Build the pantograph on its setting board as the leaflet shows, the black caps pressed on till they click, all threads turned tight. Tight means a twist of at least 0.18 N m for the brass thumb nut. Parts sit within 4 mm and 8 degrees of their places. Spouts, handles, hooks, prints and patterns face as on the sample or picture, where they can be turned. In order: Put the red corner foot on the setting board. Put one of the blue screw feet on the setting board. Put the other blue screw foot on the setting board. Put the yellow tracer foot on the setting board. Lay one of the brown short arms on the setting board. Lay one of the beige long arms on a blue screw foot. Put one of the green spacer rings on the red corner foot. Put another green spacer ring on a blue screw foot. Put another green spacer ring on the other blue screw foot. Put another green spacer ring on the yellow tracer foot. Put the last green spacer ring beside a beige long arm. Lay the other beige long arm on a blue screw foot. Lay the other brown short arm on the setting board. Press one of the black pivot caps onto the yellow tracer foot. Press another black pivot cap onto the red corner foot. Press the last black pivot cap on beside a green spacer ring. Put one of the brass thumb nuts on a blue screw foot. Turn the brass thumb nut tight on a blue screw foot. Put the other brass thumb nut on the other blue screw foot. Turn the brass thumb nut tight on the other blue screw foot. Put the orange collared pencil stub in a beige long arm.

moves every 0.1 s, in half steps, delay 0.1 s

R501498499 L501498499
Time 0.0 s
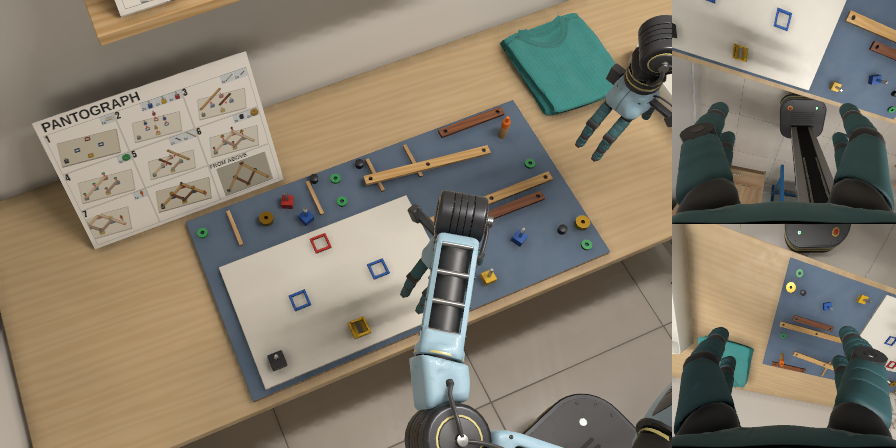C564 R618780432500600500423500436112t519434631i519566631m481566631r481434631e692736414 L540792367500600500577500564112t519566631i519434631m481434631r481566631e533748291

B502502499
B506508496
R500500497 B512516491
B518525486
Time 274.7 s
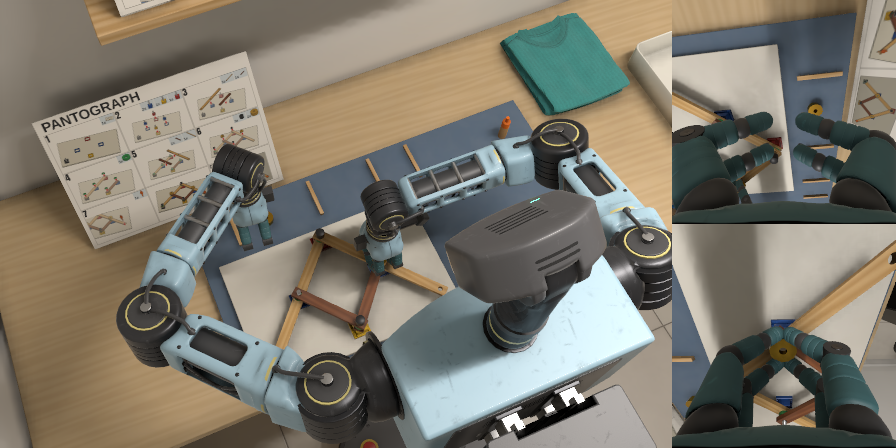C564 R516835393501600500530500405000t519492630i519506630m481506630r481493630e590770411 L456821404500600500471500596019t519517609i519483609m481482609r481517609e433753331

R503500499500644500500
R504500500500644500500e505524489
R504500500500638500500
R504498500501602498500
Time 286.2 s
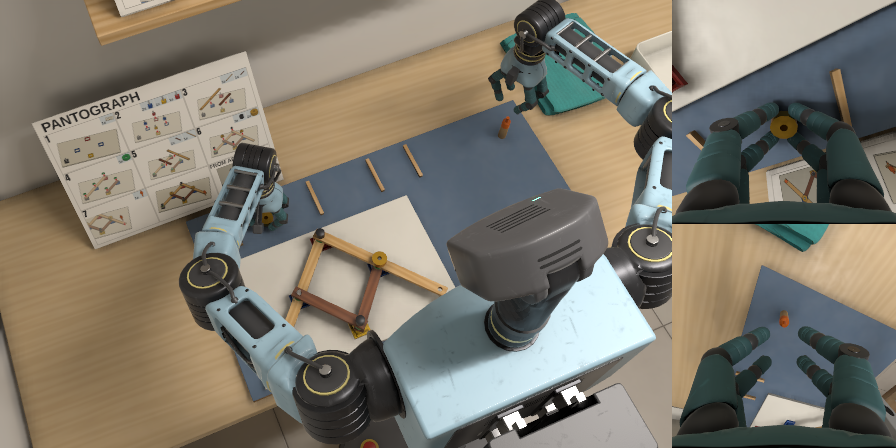C564 R586816474500600499573499431028t519478631i519523631m481523631r481477631e630755412 L459848422500600500400500502008t519511631i519487631m481487631r481511632e450768349

Lt500501500i500505500
Lt500497499i500504499m500505498r500494498
Lt500494498i500506497m500509497r500490497
Lm500509497r500490497
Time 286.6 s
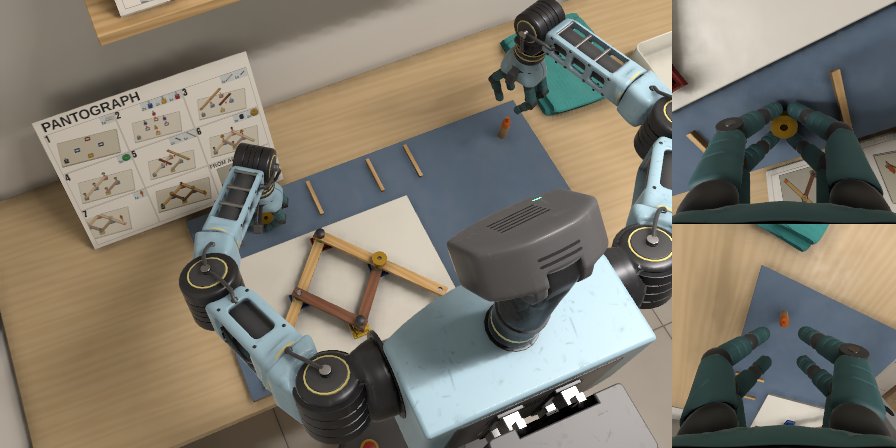C564 R586816474500600499573499431028t519478631i519523631m481523631r481477631e630755412 L459848422500600500400500502005t519511631i519491632m481487632r481510632e450768349

L502494496
L502486496t500497499i500505498r500493497
L504476488500498500500
L510466471500496500500e473480482
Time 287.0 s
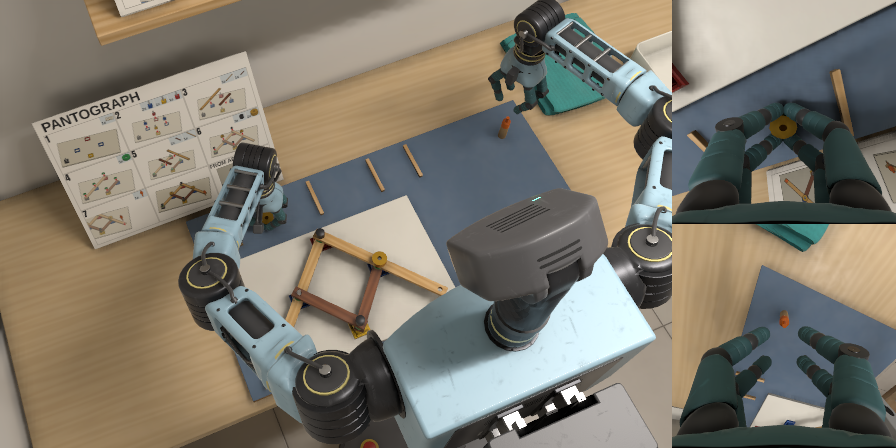C564 R586816474500600499573499431028t519478631i519523631m481523631r481477631e630755412 L459847421500600500400500502000t519507630i519492631m481491631r481506631e450767349

L519460449501492498500m500506498e457476465
L528456427500488500500
L535454408500486500500
L543452392500484500500
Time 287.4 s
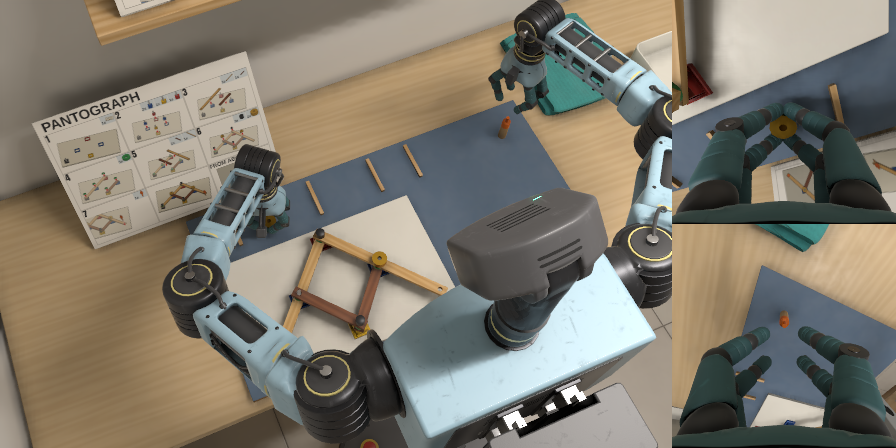C564 R586816474500600499573499431028t519478631i519523631m481523631r481477631e630755412 L461842416500600500400500499000t519507630i519492631m481491631r481506631e444764344

L548450383499482497500
L549448379499482497500
L549450379498482499500
L549452381498482499500
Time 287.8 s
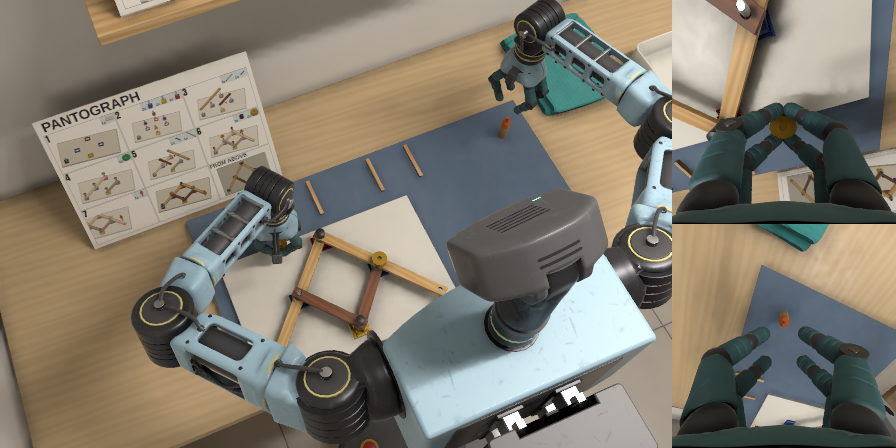C564 R586816474500600499573499431028t519478631i519523631m481523631r481477631e630755412 L468834399500600501401500490000t519507630i519492631m481492631r481506631e435760332

L543460392498482499500
L538470407498484499500
L528486431
L517502457498494499500
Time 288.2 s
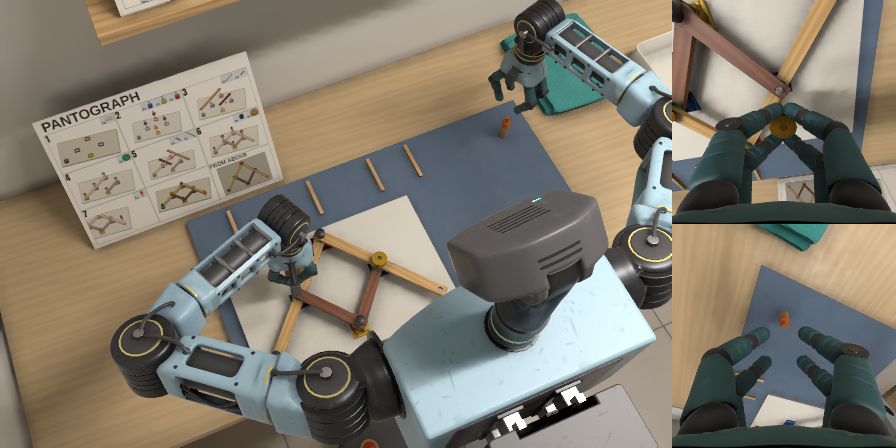C564 R586816474500600499573499431028t519478631i519523631m481523631r481477631e630755412 L475828382500600501402500480000t519507630i519492631m481492631r481506631e430758321

L509510478
hold
L502504496498500499500
hold
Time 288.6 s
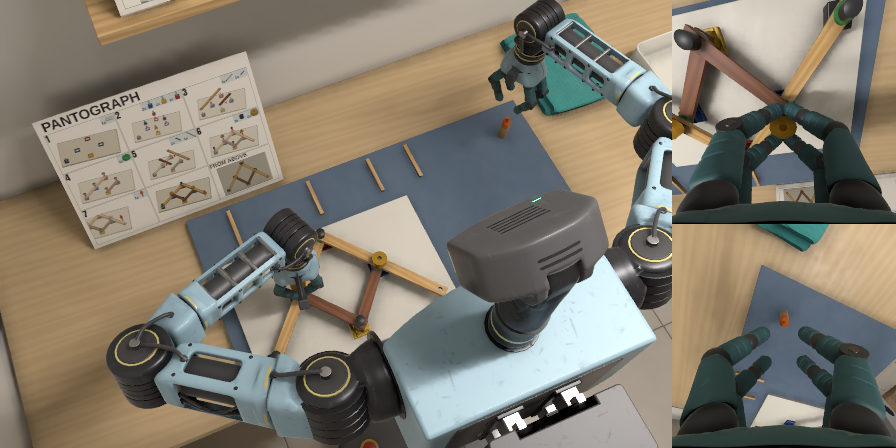C564 R586816474500600499573499431028t519478631i519523631m481523631r481477631e630755412 L477828377500600500403500478000t519507630i519492631m481492631r481506631e430758318

hold
hold
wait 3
L499506497
L499514497
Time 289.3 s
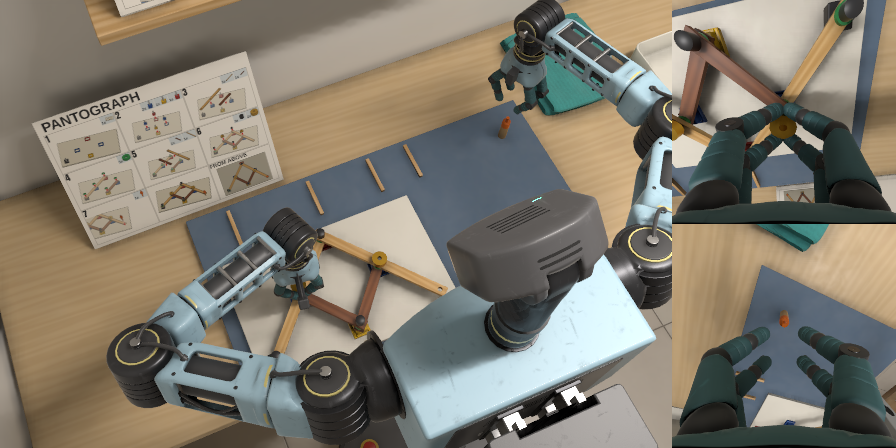C564 R586816474500600499573499431028t519478631i519523631m481523631r481477631e630755412 L477828377500600500403500478000t519507630i519492631m481492631r481506631e430758318

L501522498e502504505
L501524498e503502508
L501522498
L501518498
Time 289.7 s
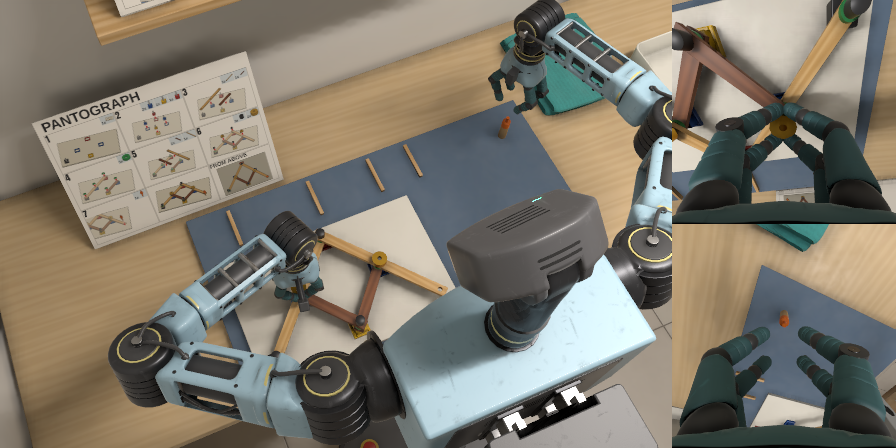C564 R586816474500600499573499431028t519478631i519523631m481523631r481477631e630755412 L477832377500600500403500478000t519507630i519492631m481492631r481506631e430759319

L502516496
L501512498
L499508497
L499504497
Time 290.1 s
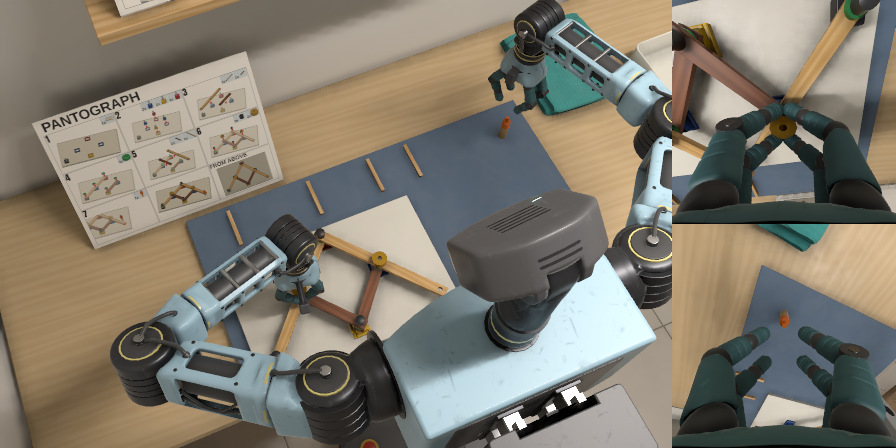C564 R586816474500600499573499431028t519478631i519523631m481523631r481477631e630755412 L477834377500600500403500478000t519507630i519492631m481492631r481506631e430759319

hold
hold
L501500498500544500500
L501500498500586500500
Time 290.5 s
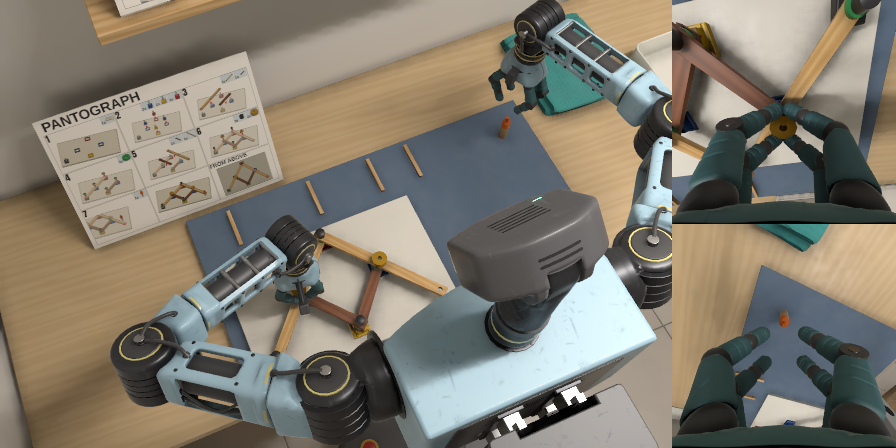C564 R586816474500600499573499431028t519478631i519523631m481523631r481477631e630755412 L477835377500600500402500478000t519507630i519492631m481492631r481506631e430760319

L501500498500622500500m500505498r500494498
L501500498500636500500
L501500498500642500500m500506498r500493497e498486508
L499500497500644500500
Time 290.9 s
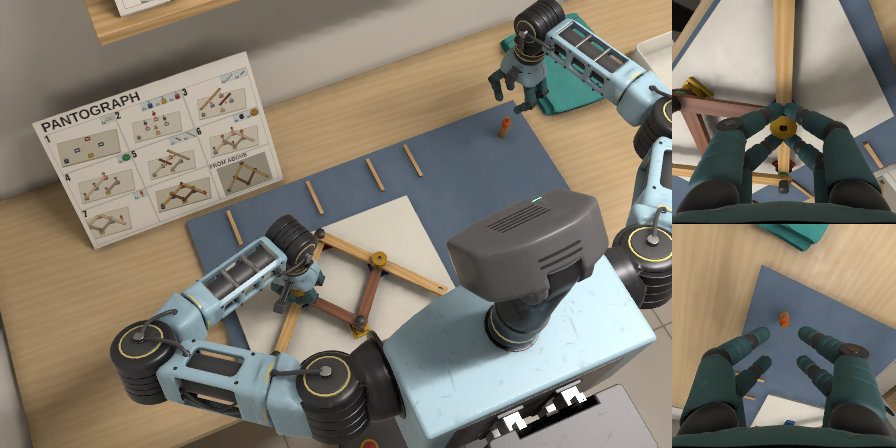C564 R586816474500600499573499431028t519478631i519523631m481523631r481477631e630755412 L477835377500600500408501540000t519507630i519492631m481492631r481507631e430759320

L499502497500644500500r500492497
L499500497500644500500
L500500496500644500500
L499500497500646500500e500488509
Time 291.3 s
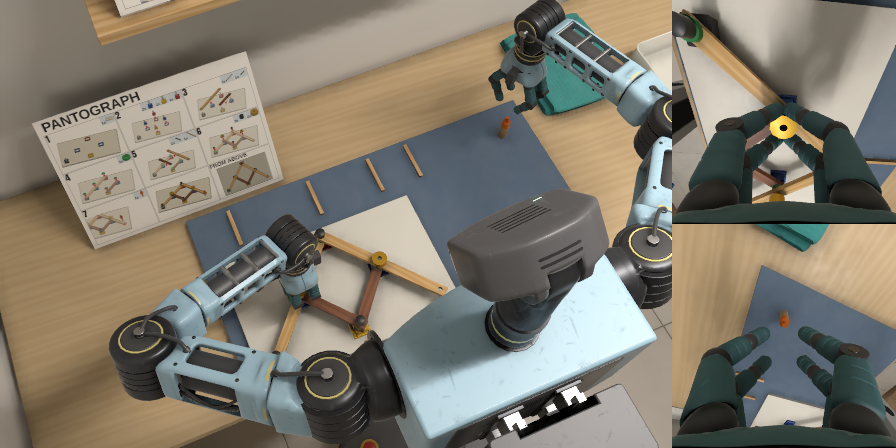C564 R586816474500600499573499431028t519478631i519523631m481523631r481477631e630755412 L477835377500600499463501593000t519507630i519492631m481492631r481507631e430757321

L499502497501646498500
L499502497501644498500
L499502497500644500500
L499500497502644501500e500486509
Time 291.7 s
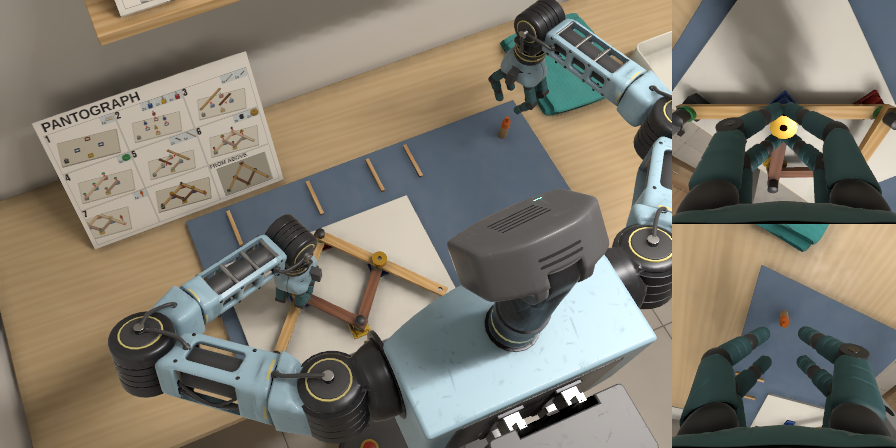C564 R586816474500600499573499431028t519478631i519523631m481523631r481477631e630755412 L477835377501600499540500592000t519507630i519492631m481492631r481507631e430755322

L499500497502644501500
L499502497500644500500
L499502497500644500500
L501502498500644500500e500486509
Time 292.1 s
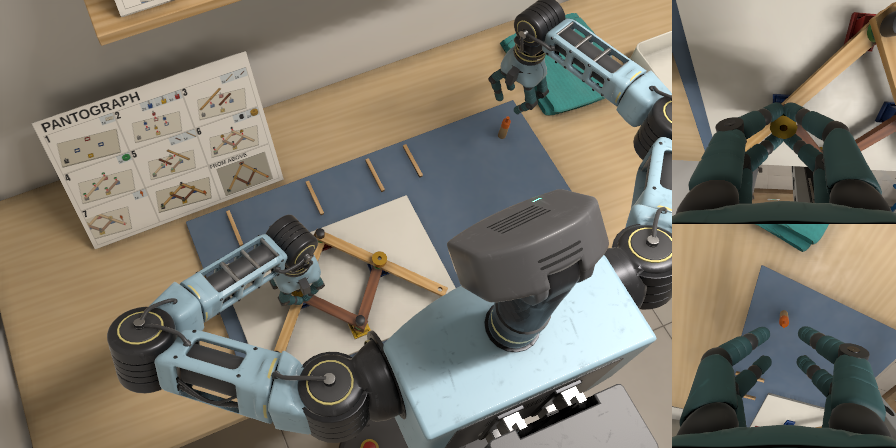C564 R586816474500600499573499431028t519478631i519523631m481523631r481477631e630755412 L477835377500600500593500536000t519507630i519492631m481492631r481507631e430753323

L501500498501646498500
L499500497501646498500
L499502497500644500500
L499502497500644500500
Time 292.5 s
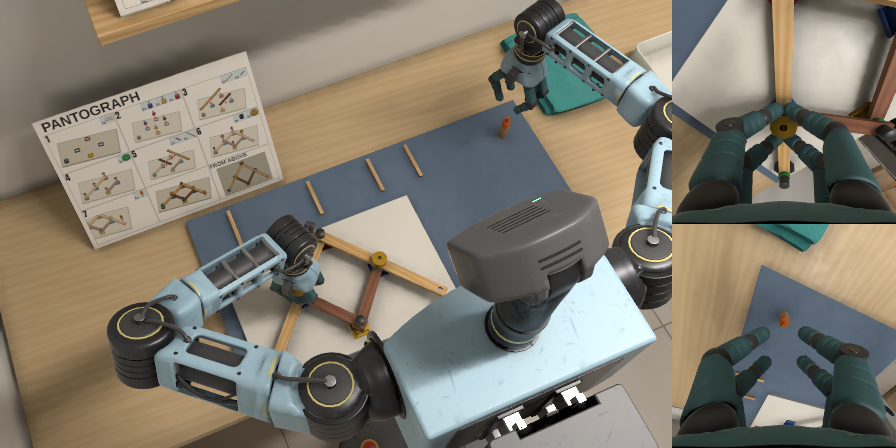C564 R586816474500600499573499431028t519478631i519523631m481523631r481477631e630755412 L477835377501600500591499459000t519507630i519492631m481492631r481507631e430751324

L501502498500644500500e503486513
L501500498500644500500
L499502497500644500500
L499502497500644500500
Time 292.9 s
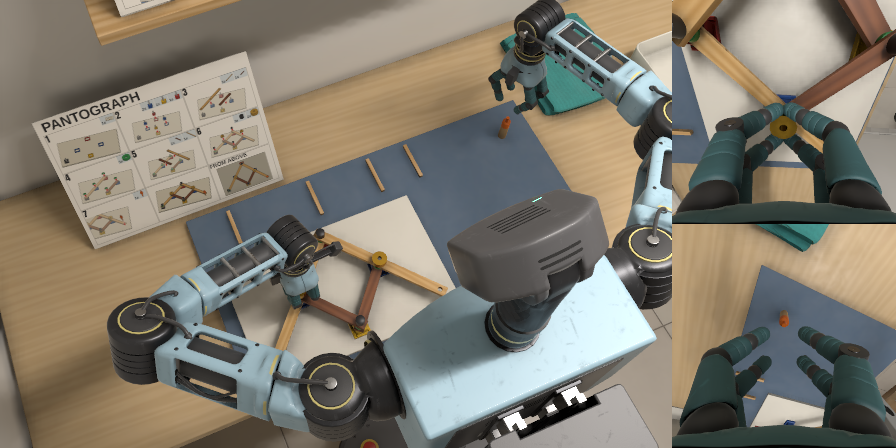C564 R586816474500600499573499431028t519478631i519523631m481523631r481477631e630755412 L477835377500600500536499407000t519507630i519492631m481492631r481506631e430749325

L501502498501646498500
L501500498501638498500
L501500498500602500500e502486510
L501502498500558500500
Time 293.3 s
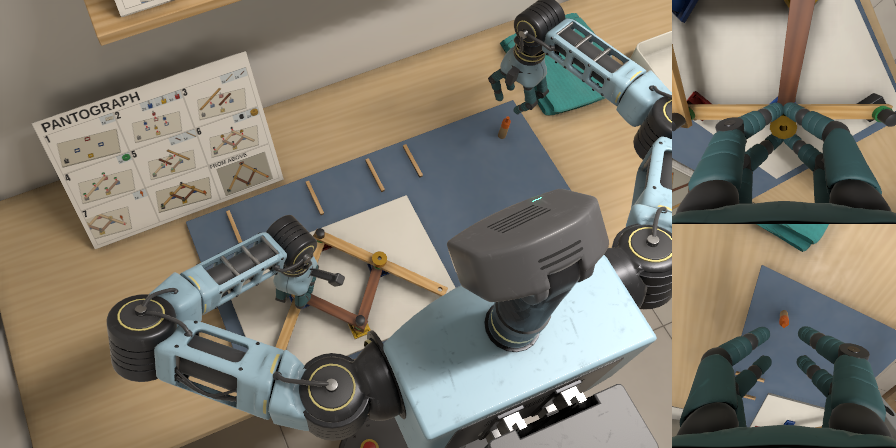C564 R586816474500600499573499431028t519478631i519523631m481523631r481477631e630755412 L477835377501600500460500408000t519506630i519492631m481492631r481506631e430748325

hold
hold
hold
hold
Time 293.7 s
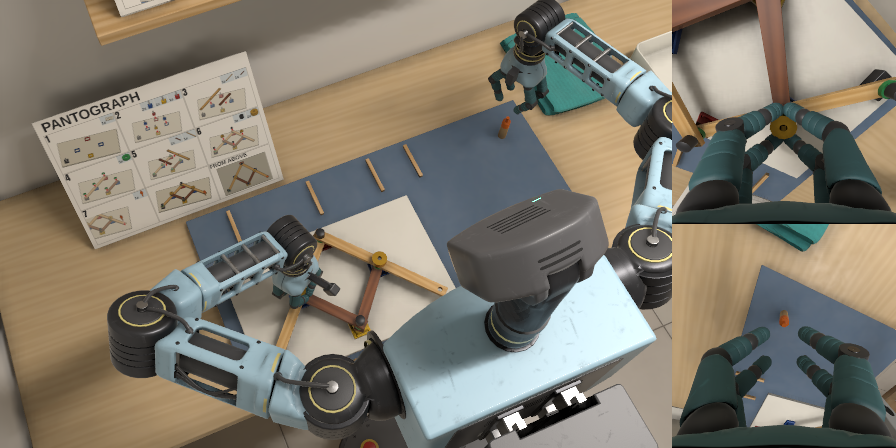C564 R586816474500600499573499431028t519478631i519523631m481523631r481477631e630755412 L477835377501600500445500416000t519506630i519492631m481492631r481506631e430746326

L501500498500496500500t499497499
L501500498500490500500t499500500i500502499m500502499r500497498
L501500498500484500500t500507501i500495500m500495500r500505499
L501500498500472500500t500510501i500491500m500491500r500510500
L501500498500438500500t500511501i500490501m500490500r500511500
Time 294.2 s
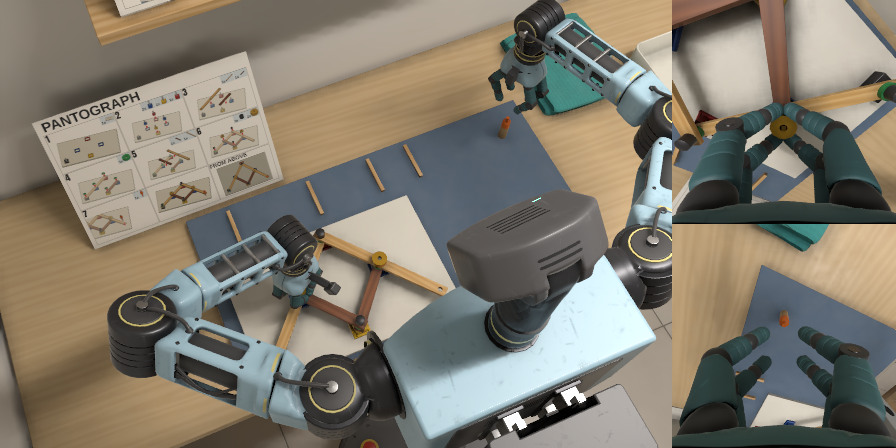C564 R586816474500600499573499431028t519478631i519523631m481523631r481477631e630755412 L477835377500600500448500415000t519508631i519492630m481491631r481507631e430746326

L499500497500402500500i500491500m500491500r500511500
L500500496500372500500t500503500i500496500m500496500r500505500
L499498497500358500500m500499500
L501500498500354500500r500499500
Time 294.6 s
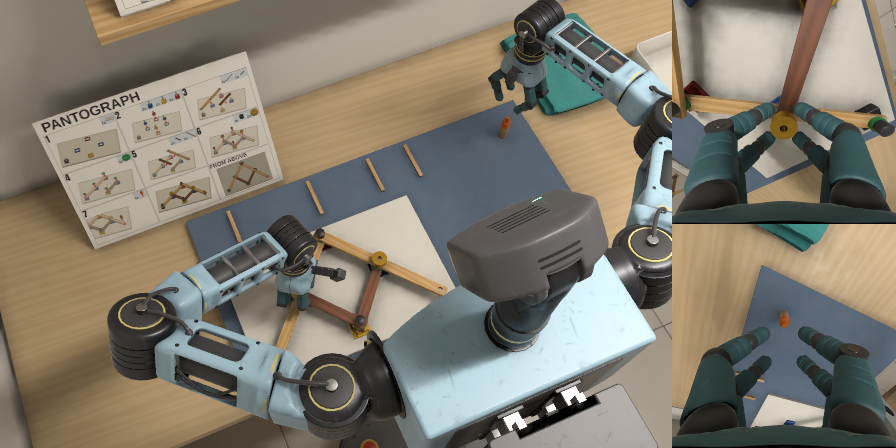C564 R586816474500600499573499431028t519478631i519523631m481523631r481477631e630755412 L477835377501600499489500401020t519518632i519482631m481482631r481518631e430748325

L501498498500352500500e501510498
L501500498500350500500
L499498497500350500500
L499500497500350500500
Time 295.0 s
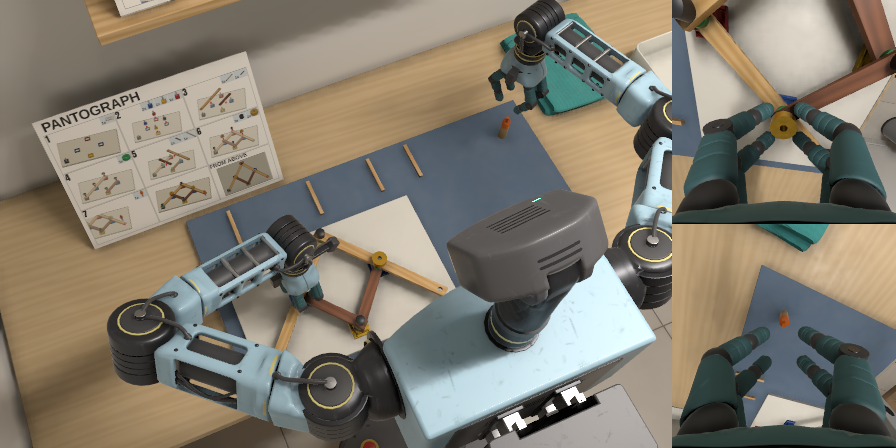C564 R586816474500600499573499431028t519478631i519523631m481523631r481477631e630755412 L477835377501600499564499423020t519518631i519482631m481482631r481518631e430750324

L499500497500352500500
L501500498500352500500e501510498
L501498498499352502500
L501498498499350502500
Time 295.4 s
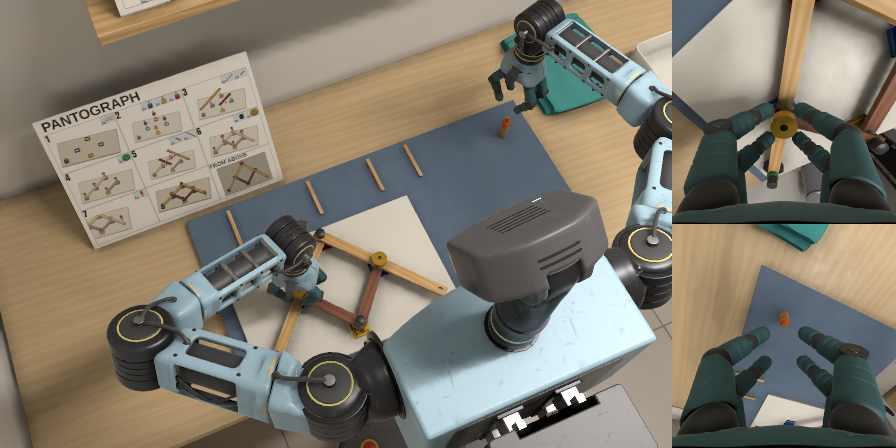C564 R586816474500600499573499431028t519478631i519523631m481523631r481477631e630755412 L477835377501600500599499484020t519518631i519482631m481482631r481518631e430752323

L501498498499350502500
L501500498500350500500
L499500497500352500500e502512496
L499500497500352500500
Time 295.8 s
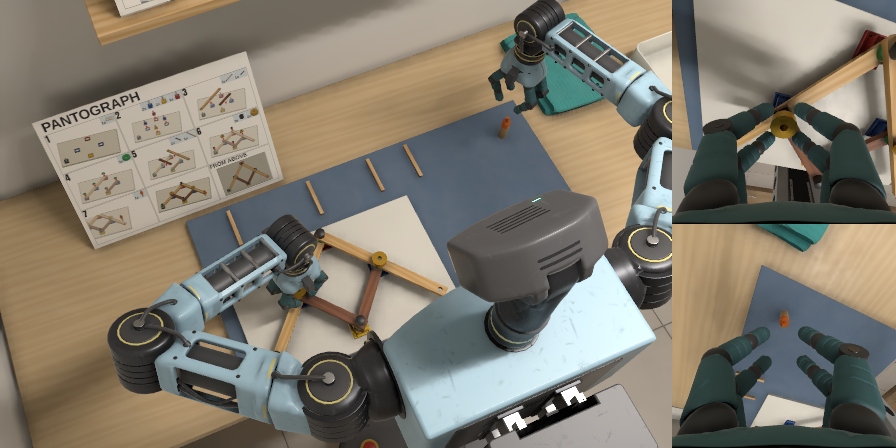C564 R586816474500600499573499431028t519478631i519523631m481523631r481477631e630755412 L477835377501600499573500569020t519518631i519482631m481482631r481518631e430754322

L501498498500350500500
L501498498500350500500
L501498498500350500500e503510499
L499500497499352502500
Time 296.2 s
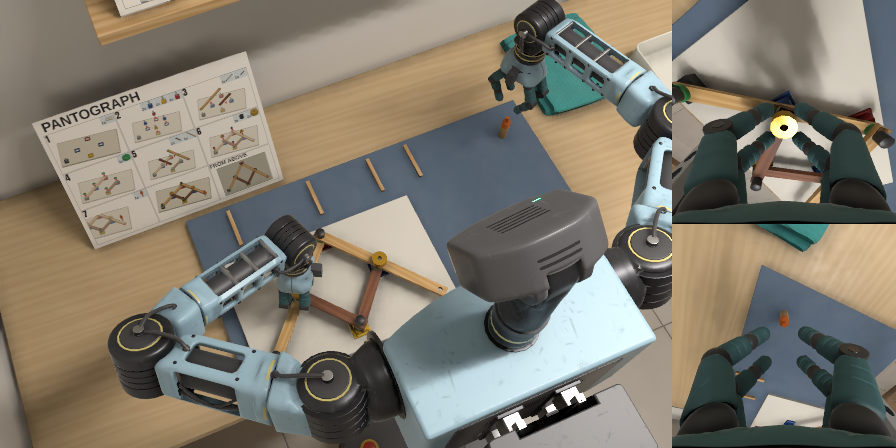C564 R586816474500600499573499431028t519478631i519523631m481523631r481477631e630755412 L478835377501600500500500600020t519518631i519482631m481482631r481517631e430756321

L499500497499352502500
L501500498500352500500
L501498498500350500500e502512496
L501500498500350500500
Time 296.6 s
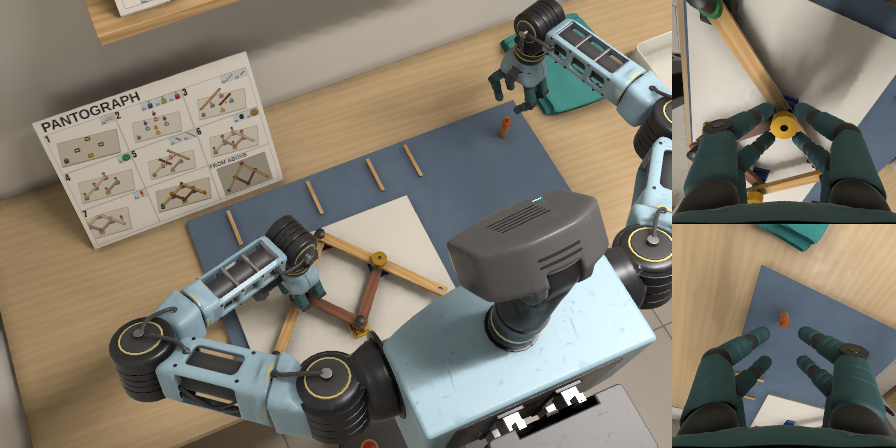C564 R586816474500600499573499431028t519478631i519523631m481523631r481477631e630755412 L477835377500600500427500569020t519518631i519482631m481482631r481517631e430758320

L499498497500350500500
L499500497500350500500e503510499
L499498497500358500500
L501498498500396500500
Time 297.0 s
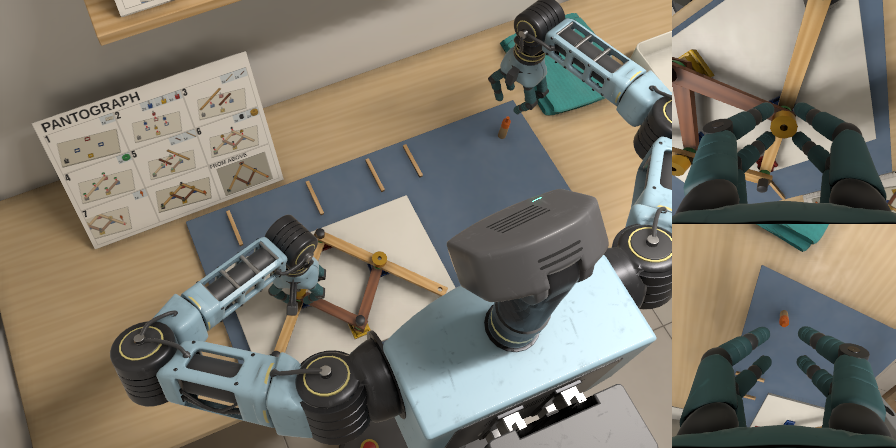C564 R586816474500600499573499431028t519478631i519523631m481523631r481477631e630755412 L477835377500600500400500494020t519518631i519482631m481482631r481517631e430760319

L501498498
hold
hold
hold
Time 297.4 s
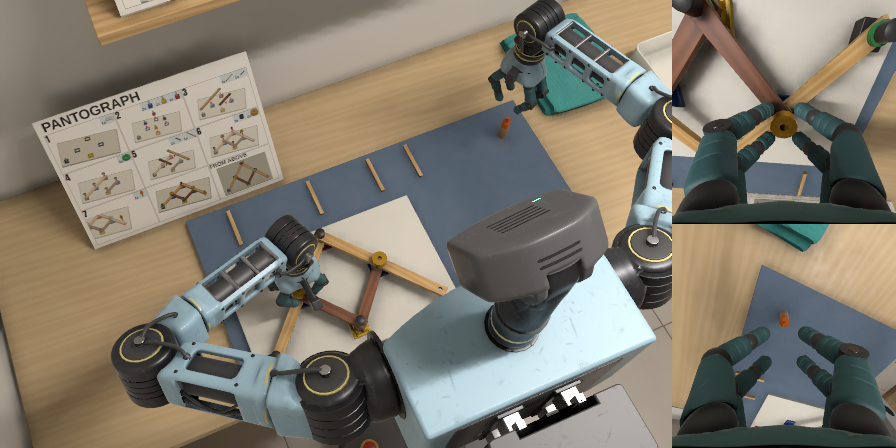C564 R586816474500600499573499431028t519478631i519523631m481523631r481477631e630755412 L477835377500600500413500451020t519518631i519482631m481482631r481517631e431760319

hold
L501500498500504500500t500494500i500504500m500505500r500496500
L501500498500508500500
L501500498500514500500t500494500i500504500r500496500
L499500497500526500500t500494499i500504500m500505500r500495500
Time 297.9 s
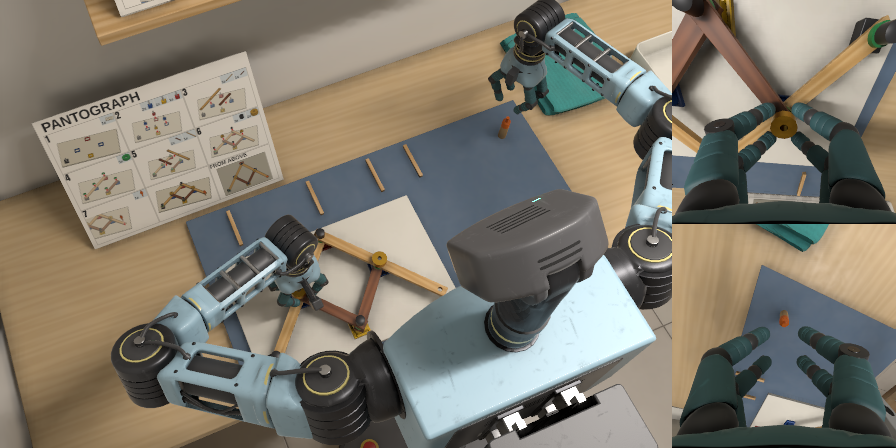C564 R586816474500600499573499431028t519478631i519523631m481523631r481477631e630755412 L477835377500600500412500452014t519514631i519484631m481485631r481515631e431761319

L499500497500560500500t500494499i500504500m500505500
L499500497500598500500t500495500i500504500r500495500
L501500498500628500500t500496500i500504500m500505500r500495500
L501498498500642500500t500496500i500504500m500505500r500495500e498486508
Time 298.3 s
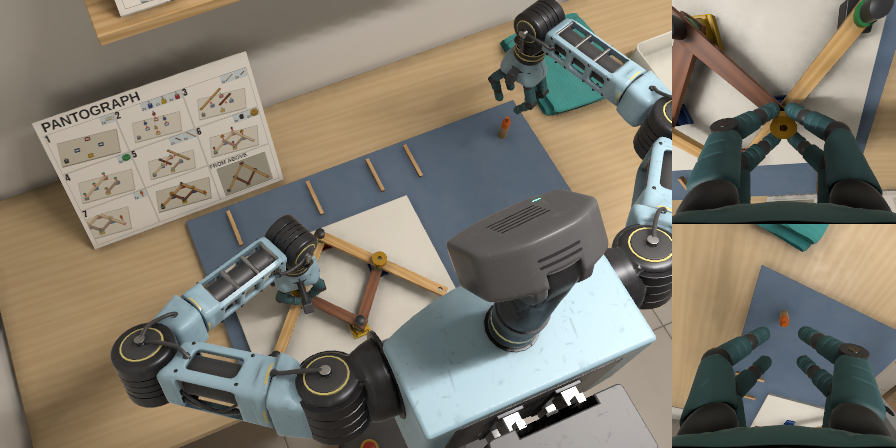C564 R586816474500600499573499431028t519478631i519523631m481523631r481477631e630755412 L477835377500600499403500477003t519508631i519488631m481490631r481511631e431760319

L501498498501646498500i500504500m500505500r500499500
L501500498501648498500t499498499i500502499m500503499r500497499
L499500497500650500500t499496497i500507496m500507496r500492496
L499500497502650501500t499494497i500509495m500509495r500489495e498484508
